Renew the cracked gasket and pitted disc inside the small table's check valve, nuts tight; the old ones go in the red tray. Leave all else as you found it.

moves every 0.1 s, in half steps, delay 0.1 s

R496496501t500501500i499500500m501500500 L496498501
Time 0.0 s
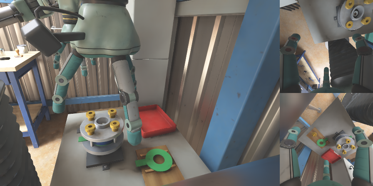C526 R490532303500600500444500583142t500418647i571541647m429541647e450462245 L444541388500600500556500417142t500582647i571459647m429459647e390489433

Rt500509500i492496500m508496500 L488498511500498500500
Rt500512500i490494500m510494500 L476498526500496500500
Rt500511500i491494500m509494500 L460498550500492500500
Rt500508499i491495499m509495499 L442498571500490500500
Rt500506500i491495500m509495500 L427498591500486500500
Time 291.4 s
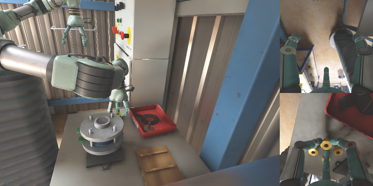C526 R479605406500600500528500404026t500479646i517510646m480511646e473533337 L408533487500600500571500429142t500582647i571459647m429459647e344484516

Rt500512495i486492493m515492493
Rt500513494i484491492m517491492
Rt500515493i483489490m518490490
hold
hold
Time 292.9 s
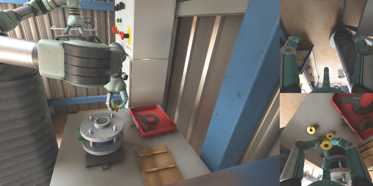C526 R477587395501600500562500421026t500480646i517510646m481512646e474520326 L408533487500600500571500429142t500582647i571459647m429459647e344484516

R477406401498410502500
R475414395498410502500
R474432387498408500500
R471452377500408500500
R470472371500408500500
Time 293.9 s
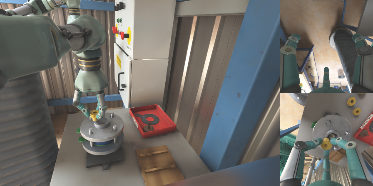C526 R467568349500600500595500530026t500480646i517511646m481511646e453508282 L408533487500600500571500429142t500582647i571459647m429459647e344484516

R488498462498472500500
hold
R497496495
hold
R498496500500500500500
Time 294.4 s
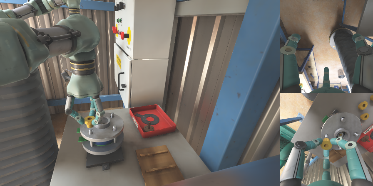C526 R466568342500600500589500545026t500480646i517511646m481511646e446511275 L408533487500600500571500429142t500582647i571459647m429459647e344484516

hold
R496500501
R494506501
R492514502
R494522501
R496524501
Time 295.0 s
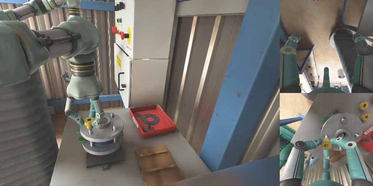C526 R465570343500600500589500545026t500480646i517511646m481511646e446511275 L408533487500600500571500429142t500582647i571459647m429459647e344484516

R496526499
R498520500
hold
hold
hold
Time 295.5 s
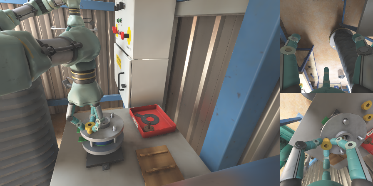C526 R465574343500600500589500545026t500480646i517511646m481512646e447512275 L408533487500600500571500429142t500582647i571459647m429459647e344484516

hold
R496500499500546500500
R498500500500594500500
R498500498500632500500i482491491m517491492
R498500498500648500500
R498500498500652500500
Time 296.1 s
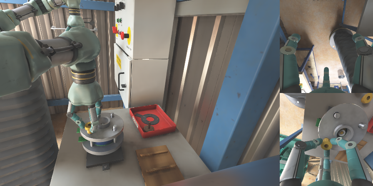C526 R465574343500600500600500499026t500480646i517510646m481513646e447512275 L408533487500600500571500429142t500582647i571459647m429459647e344484516

R498500498500654500500
R498500498500654500500
R496500499500656500500
R495500497500656500500
R495500497500656500500
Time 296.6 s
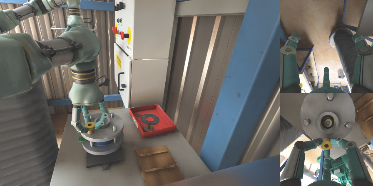C526 R466574343500600500548500413026t500480646i518511646m482513646e447513275 L408533487500600500571500429142t500582647i571459647m429459647e344484516

R495498497500654502500e503496503 Le502500500
R495498497500654502500i481492490m516489491
R496498499500654502500
R494500499500656500500
R494498499500656500500
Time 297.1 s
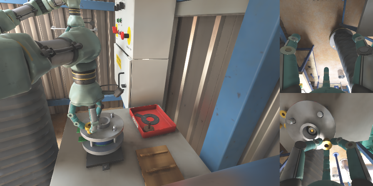C526 R466574343500600500447501415026t500480646i517511646m481512646e446513275 L408533487500600500571500429142t500582647i571459647m429459647e344484516

R494498499500654500500
R494498499500654502500i481491490m517491492
R494498501500654502500
R494498501500654502500
R496498501500654502500
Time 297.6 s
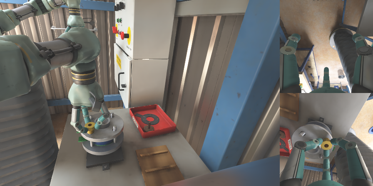C526 R466574342500600500400500505026t500480646i517511646m481511646e446514274 L408533487500600500571500429142t500582647i571459647m429459647e344484516

R496498501500654500500
R497498503498656500500
R497498503500656500500e507498505
R498498502500654500500i482490490m518492491
R498498502500652500500
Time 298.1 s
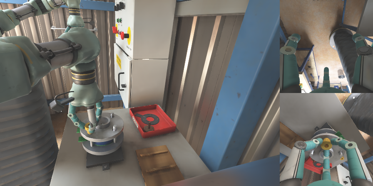C526 R465575342500600500456500590026t500480646i517512646m481511646e446515275 L408533487500600500571500429142t500582647i571459647m429459647e344484516

R500498502500644500500
R500498502500606500500
R500498502500562500500
hold
hold
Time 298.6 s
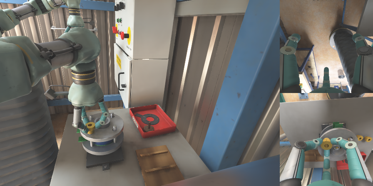C526 R465575342500600500531500595026t500480646i517511646m482512646e446515275 L408533487500600500571500429142t500582647i571459647m429459647e344484516

hold
Ri481492491m517491492
Rt500508497i490496496m509495497
Rt500501500i499500500m501500500
R500498500500490498500t500498500i501501500m499501500
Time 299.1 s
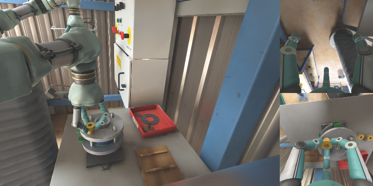C526 R465575342499600500533500594026t500480646i518511646m481512646e446515275 L408533487500600500571500429142t500582647i571459647m429459647e345484516

R500498500500478498500t500497500i502501500m498502500
R498498500500446500500t500497500i503502500m497502500
R498498500500406500500t500498500
R498496500500370500500m499500500
R498496498500350500500t500498500i502501500m499500500
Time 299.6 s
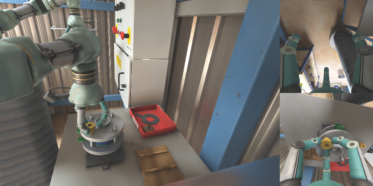C526 R466575343500600500500500600035t500476646i522513647m478515646e447515275 L408533487500600500571500429142t500582647i571459647m429459647e344484516

R496496499500342500500t500498500m499499500
R496496501500340500500t500498500
R496498501500338500500i501500500m499500500
R498498500500338500500t500499500
R498498500500338500500
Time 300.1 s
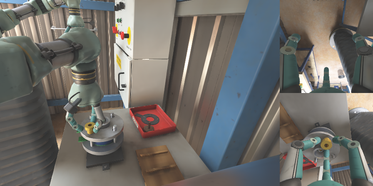C526 R466575342500600500411500546038t500473646i523514647m477514646e447515275 L408533487500600500571500429142t500582647i571459647m429459647e344484516

R498496500500338500500m499500500
R498496500500338500500
R498496500500338500500e502492502 Le502500500
R498496500500338500500
R498496500502338500500
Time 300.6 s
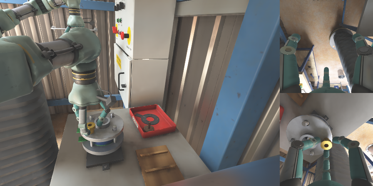C526 R466575342500600500420500440039t500473646i524514647m476514646e447514275 L408533487500600500571500429142t500582647i571459647m429459647e344484516

R496498501500338500500
R496498499500338500500
R498496498500336500500
R498496498500336500500
R498496500500338500500
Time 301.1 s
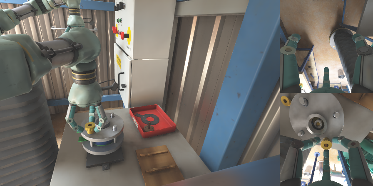C526 R466574342500600500520500402039t500473646i524514647m476514646e446514275 L408533487500600500571500429142t500582647i571459647m429459647e344483516

R498498500500338500500
R498498500500338500500
R498498500500338500500
R496496501500338500500
R496496501500338500500e503492503 Le504500499
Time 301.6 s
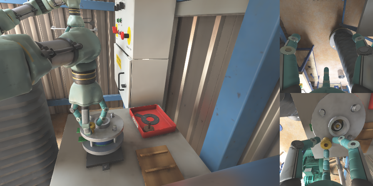C526 R466575342500600500597500475039t500473646i524514647m476514646e446514275 L408533487500600500571500429142t500582647i571459647m429459647e344483516

R496496501500364500500
R498496500500412500500
hold
hold
hold
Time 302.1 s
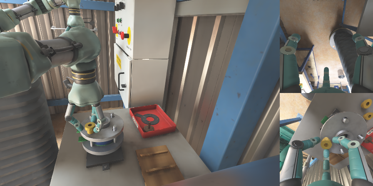C526 R466574343500600500589500545039t500473646i524514647m476514646e446513275 L408533487500600500571500429142t500582647i571459647m429459647e344483516

hold
R498498498500502500500t500504500i496498500m503498500
R498498498500506500500i496497500m504498500
R498498498500516500500t500504500i496497500
R496498501500532500500t500504500i495497500m504498500
R496498501500570500500t500504500i498499500m504498500
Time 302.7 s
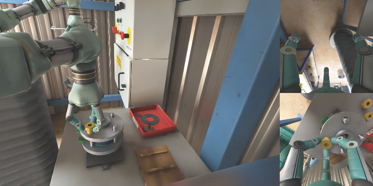C526 R466574342500600500590500543031t500476646i520512647m479512646e446513275 L408533487500600500571500429142t500582647i571459647m429459647e344483516

R498496500500610500500t500499500i499500499m504498500
R498496500500640500500t500503499i494497498m503497499
R498498500500656500500t500509496i487493494m509493495
R498498500500660500500t500512495i484492493m512491493
R496498499500662500500t500512495
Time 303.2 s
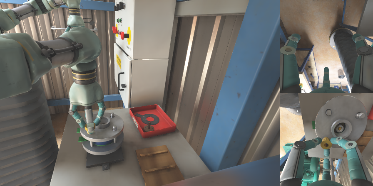C526 R466574343500600500596500473027t500478647i519510647m482511647e446513275 L408533487500600500571500429142t500582647i571459647m429459647e344483516

R498496498500662500500t500513494i484491491m514490492
R496496501500662500500t500515494i482490491m516490491
R496496501498662500500t500515493i481490490m517489490
R496496501498662500500i482490490e505496505 Le502500500
R498496500500662500500
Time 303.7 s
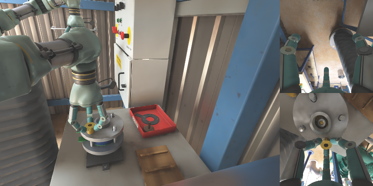C526 R466575342500600500517500402025t500479646i518510646m482511646e446514275 L408533487500600500571500429142t500582647i571459647m429459647e344483516

R498496500500664498500
R498496500500664498500
R498496500500664500500
R498496500500662500500
R498496500500662500500
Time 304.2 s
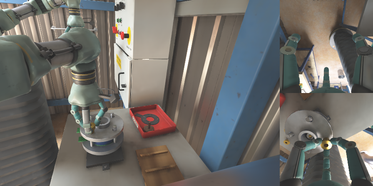C526 R466575342500600500419500442025t500479646i518510646m482511646e446514275 L408533487500600500571500429142t500582647i571459647m429459647e344483516

R498496500500662500500t500512495i485490492m514490492
R498496500500662500500t500514494i483489491m516489491
R498496500500662500500i482489490m517488490
R498496500500662500500
R498496500500664500500e505498503
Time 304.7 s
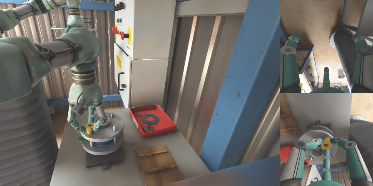C526 R466575342500600500412500548025t500479646i518510646m482511646e446515275 L408533487500600500571500429142t500582647i571459647m429459647e344483516

R498496500500664500500
R498496500500662500500
R500496498500654500500
R498496498500612500500
R498496498500564500500
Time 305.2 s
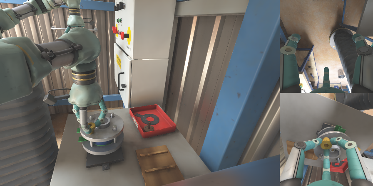C526 R466575343500600500505500600025t500479646i518510646m482511646e446515275 L408533487500600500571500429142t500582647i571459647m429459647e344483517

hold
hold
hold
R498496498500502500500
hold
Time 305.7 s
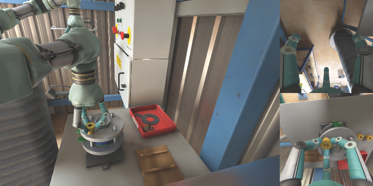C526 R466575343500600500532500595025t500479646i518510646m482511646e446515275 L408533487500600500571500429142t500582647i571459647m429459647e344483517

hold
Ri482489490m516487490
Rt500508497i491494496m508493496
R498496498500498500500t500501500i499500500m501500500
R498496498500490500500t500498500i501501500m499501500
R498496498500478500500t500497500i502501500m498501500
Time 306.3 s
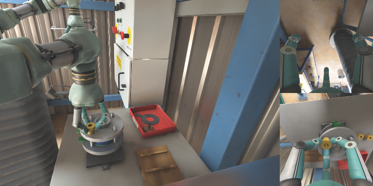C526 R466575343500600500533500595027t500478646i519510647m482511646e446515275 L408533487500600500571500429142t500582647i571459647m429459647e344483517

R498498500500448500500t500496499i503501499m497501499
R498498500500408500500t500497500m497501500
R498498500500372498500i502501500
R498496500500350498500i503501500m498501500
R496496501500342498500t500499500i502501500
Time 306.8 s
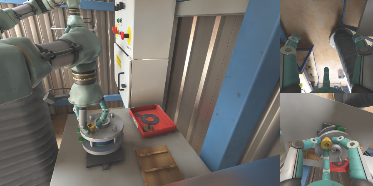C526 R466575342500600500491500600035t500474646i522512646m478513646e446515275 L408533487500600500571500429142t500582647i571459647m429459647e344483517

R496496501500338500500
R496498501500338500500m499500500
R498498500500338500500e505492503 Le503500497
R498498500500338500500
R498496500500338500500
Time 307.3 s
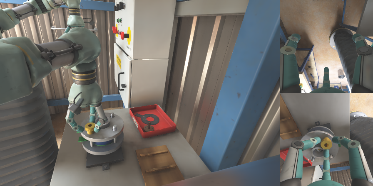C526 R466575343500600500407500536038t500473646i524513646m477513646e446515275 L408533487500600500571500429142t500582647i571459647m429459647e344483516

R498496498500336500500
R496496499500338500500
R498498498500338500500
R498498500500338500500
R498498500500338500500
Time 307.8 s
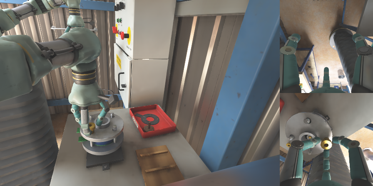C526 R466575342500600500427500432038t500473646i524513646m477513646e446514275 L408533487500600500571500429142t500582647i571459647m429459647e344483516

R498496500502338500500
R496496501502338500500
R496496501502338500500
R496498501500338500500
R498498500500338500500
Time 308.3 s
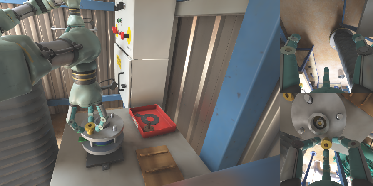C526 R466575343500600500530500405038t500473646i524513646m477513646e446514275 L408533487500600500571500429142t500582647i571459647m429459647e344483516

R498498500500336500500e505492503 Le502500500
R498496498500336500500
R498496498500338500500
R498498498500338500500
R498498500500364500500
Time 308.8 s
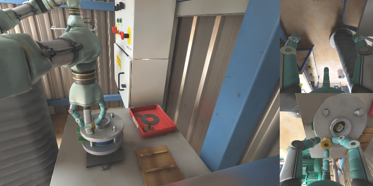C526 R466575342500600500599500486038t500473646i524513646m477513646e446513275 L408533487500600500571500429142t500582647i571459647m429459647e344483516

R498498500500412500500
hold
hold
hold
hold
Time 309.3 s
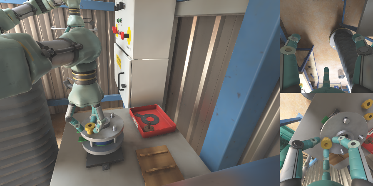C526 R466575342500600500589500545038t500473646i524513646m477513646e447513275 L408533487500600500571500429142t500582647i571459647m429459647e344483516

R496496501500502500500t500503500i497499500m503499500
R498496500500506500500t500504500i496498500m503498500
R498496500500514500500t500504500m503498500
R498498500500532500500t500504500i496498500m503498500
R498498500500570498500t500504500i496498500m503498500
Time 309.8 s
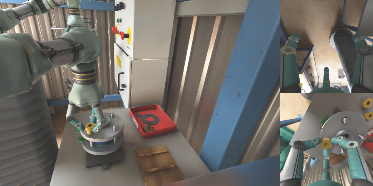C526 R466575342499600500591501541031t500477646i520512646m480512646e447513275 L408533487500600500571500429142t500582647i571459647m429459647e344483516

R498498500500612498500t500499500i498499500m504498500
R498498500500642498500t500502499i497499499m502499499
R498498500500656500500t500508497i489495495m509495496
R496498499500660500500t500513495i486493493m512492494
R496496499500662500500t500513495i485492493m513491493
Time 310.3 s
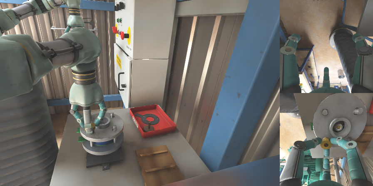C526 R466575343500600500592500462027t500478646i518510646m482511646e447513275 L408533487500600500571500429142t500582647i571459647m429459647e344483516

R498496498500662500500t500514494i484491492m515490492e502498500
R498496500500662500500t500515493i482490490m516488490 Le504506501
R498496500500662498500
R498496500500662498500e505500503
R498496500500662498500
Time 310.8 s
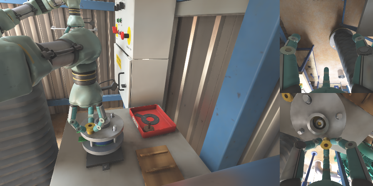C526 R466575342500600500506500400025t500479646i518510646m482510646e446514275 L408533487500600500571500429142t500582647i571459647m429459647e344483516

R498496500500662500500
R498496500500662500500
R498496500500664500500
R498496500500664500500
R498496500500662500500
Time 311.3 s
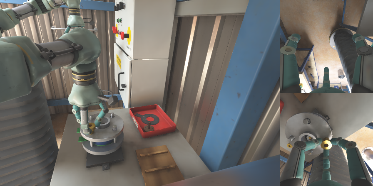C526 R466575342500600500413500451025t500479646i517511646m482510646e446514275 L408533487500600500571500429142t500582647i571459647m429459647e344483517

R498496500500662500500
R498496500498662500500
R498496500498662500500e505498505 Le503500497
R498496500500662500500
R498496500500664498500i484489491
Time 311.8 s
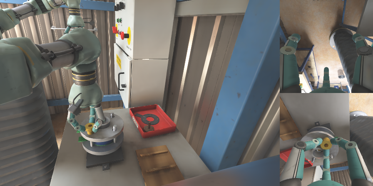C526 R466575342500600500418500558025t500479646i517511646m482511646e446515275 L408533487500600500571500429142t500582647i571459647m429459647e344483517

R498496500500664500500
R498496500500664500500
R498496498500654500500
R498496498500612500500
R498496498500564500500
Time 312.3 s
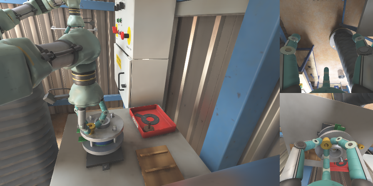C526 R466575343500600500514500599025t500479646i518510646m482511646e446515275 L408533487500600500571500429142t500582647i571459647m429459647e344483516

hold
hold
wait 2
Rt500507497i491494496m508493496
R498496498500496500500t500499500i499500500m501500500
R498496498500486500500t500498500i501501500m499501500
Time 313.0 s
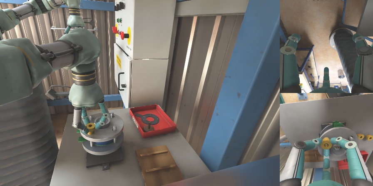C526 R466575343500600500533500595026t500479646i518510646m482511646e446515275 L408533487500600500571500429142t500582647i571459647m429459647e344483516

R498496498500468500500t500497500i502501500m498501500
R498496500500428500500t500497500i503501500m497501500
R498496500500386500500
R498498500500358500500
R496498501500344500500t500499500i502501500m498501500
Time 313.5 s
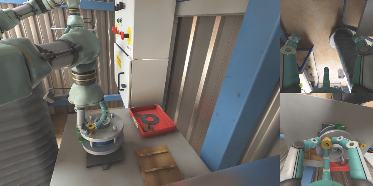C526 R466575342500600500500500600033t500475646i522512647m479512646e446515275 L408533487500600500571500429142t500582647i571459647m429459647e344483516

R496498501500340500500t500499500e505492503 Le502500500
R496496501500338500500t500499500m498501500
R498496500500338498500t500499500
R498498500500338500500
R498498500500338500500
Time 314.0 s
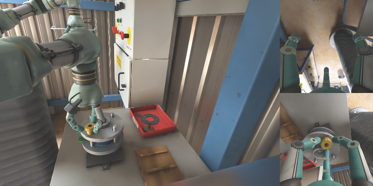C526 R466575342500600500411500546037t500473646i523513647m477514646e446514275 L408533487500600500571500429142t500582647i571459647m429459647e344483516

R498498500500338500500
R498496498502338500500
R496496499502338500500
R496496499500338500500
R496498501500338500500
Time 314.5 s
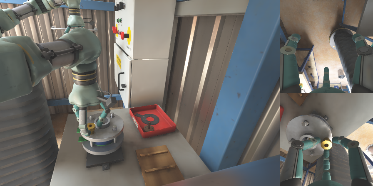C526 R466575342500600500420500440038t500473646i523513647m477514646e446514275 L408533487500600500571500429142t500582647i571459647m429459647e344483516

R498498500500338500500
R498498500500338500500
R498498500500338500500
R498496500502338500500e503492503 Le502500500
R498496500502338500500
